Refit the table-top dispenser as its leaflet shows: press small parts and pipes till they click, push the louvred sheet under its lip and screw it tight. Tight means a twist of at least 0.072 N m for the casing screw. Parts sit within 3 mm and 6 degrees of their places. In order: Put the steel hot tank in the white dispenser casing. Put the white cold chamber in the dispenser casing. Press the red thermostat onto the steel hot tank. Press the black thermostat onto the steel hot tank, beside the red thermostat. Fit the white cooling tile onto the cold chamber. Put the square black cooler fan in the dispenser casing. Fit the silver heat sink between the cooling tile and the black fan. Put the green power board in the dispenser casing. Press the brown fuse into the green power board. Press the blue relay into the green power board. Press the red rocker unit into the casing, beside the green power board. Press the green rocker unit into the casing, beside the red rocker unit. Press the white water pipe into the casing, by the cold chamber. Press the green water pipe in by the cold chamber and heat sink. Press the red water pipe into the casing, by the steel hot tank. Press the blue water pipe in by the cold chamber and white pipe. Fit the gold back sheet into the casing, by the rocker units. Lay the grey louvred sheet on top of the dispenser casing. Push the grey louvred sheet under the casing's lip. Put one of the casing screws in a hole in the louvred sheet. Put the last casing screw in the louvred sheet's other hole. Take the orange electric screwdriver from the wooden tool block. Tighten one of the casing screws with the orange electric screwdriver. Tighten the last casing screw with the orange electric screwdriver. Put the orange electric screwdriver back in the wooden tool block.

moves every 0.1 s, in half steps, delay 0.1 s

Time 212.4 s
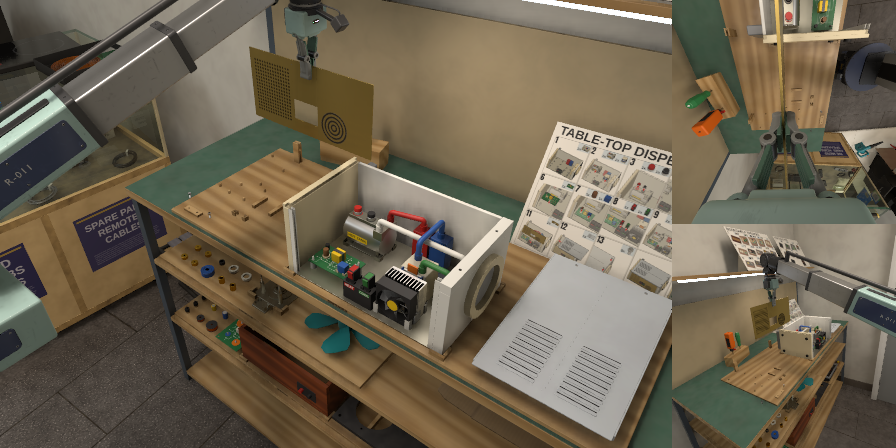C537 R486609531499600502436500423002e469561516

R549498343501500503500
R549498343
R548498342
R548498342
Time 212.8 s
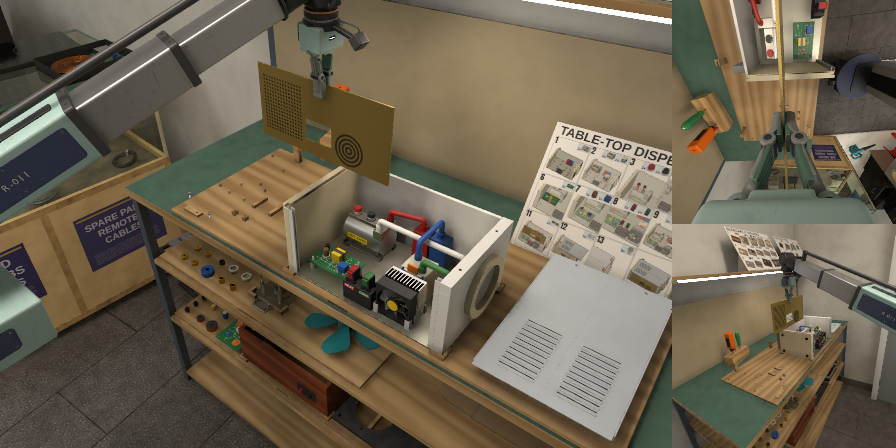C537 R494609506497600502436500423002e476561493

R548498342500500500500
R548498342
R547498343
R543504353
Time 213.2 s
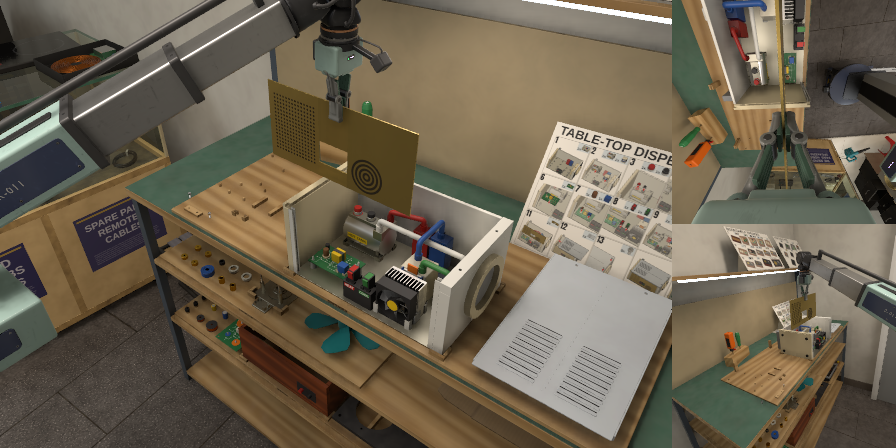C537 R503609477497600503436500423002e484561465

R540512370500498500500
R533526396
R524538423
R514542455
